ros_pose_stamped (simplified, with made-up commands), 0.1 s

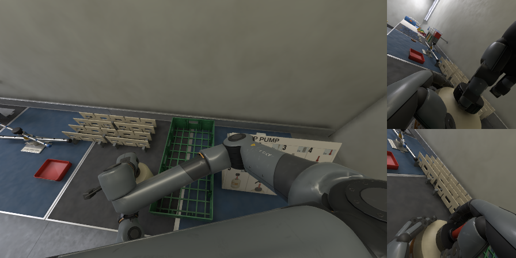R 375 197 999, 1 2 -100, 98 18 1, 46, tips 13 15 123, 26 77 124, 6 79 124, -14 43 56. L 369 204 952, 88 -39 -28, -42 -91 -3, 96, tips 17 20 117, 28 -99 125, 6 -104 125, -17 -101 122. Base. Head -10 53. Camera 123 -12 1562, 59 -11 -80, -17 -98 0
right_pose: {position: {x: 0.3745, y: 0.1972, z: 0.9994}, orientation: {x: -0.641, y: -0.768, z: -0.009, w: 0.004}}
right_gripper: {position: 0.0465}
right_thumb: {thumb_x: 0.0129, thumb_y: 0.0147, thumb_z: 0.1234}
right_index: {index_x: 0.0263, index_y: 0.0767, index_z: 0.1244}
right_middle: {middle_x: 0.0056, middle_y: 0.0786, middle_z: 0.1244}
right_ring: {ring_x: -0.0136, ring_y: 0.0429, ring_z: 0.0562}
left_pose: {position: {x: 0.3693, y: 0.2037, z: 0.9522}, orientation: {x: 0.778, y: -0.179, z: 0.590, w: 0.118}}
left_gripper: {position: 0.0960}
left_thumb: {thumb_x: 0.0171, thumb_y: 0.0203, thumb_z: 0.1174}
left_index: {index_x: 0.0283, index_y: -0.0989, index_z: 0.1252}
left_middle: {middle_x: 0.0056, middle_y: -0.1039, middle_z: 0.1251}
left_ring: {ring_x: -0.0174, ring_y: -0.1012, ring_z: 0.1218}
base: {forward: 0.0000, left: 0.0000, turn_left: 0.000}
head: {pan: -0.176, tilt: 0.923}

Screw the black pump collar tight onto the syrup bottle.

right_pose: {position: {x: 0.3749, y: 0.1957, z: 0.9990}, orientation: {x: -0.608, y: -0.794, z: -0.011, w: 0.006}}
right_gripper: {position: 0.0316}
right_thumb: {thumb_x: 0.0214, thumb_y: 0.0375, thumb_z: 0.1203}
right_index: {index_x: 0.0255, index_y: 0.0668, index_z: 0.1227}
right_middle: {middle_x: 0.0056, middle_y: 0.0665, middle_z: 0.1215}
right_ring: {ring_x: -0.0135, ring_y: 0.0429, ring_z: 0.0562}
left_pose: {position: {x: 0.3696, y: 0.2040, z: 0.9520}, orientation: {x: 0.779, y: -0.177, z: 0.590, w: 0.117}}
left_gripper: {position: 0.0903}
left_thumb: {thumb_x: 0.0147, thumb_y: 0.0125, thumb_z: 0.1199}
left_index: {index_x: 0.0293, index_y: -0.0914, index_z: 0.1266}
left_middle: {middle_x: 0.0056, middle_y: -0.0930, middle_z: 0.1259}
left_ring: {ring_x: -0.0189, ring_y: -0.0987, ring_z: 0.1223}
head: {pan: -0.174, tilt: 0.922}
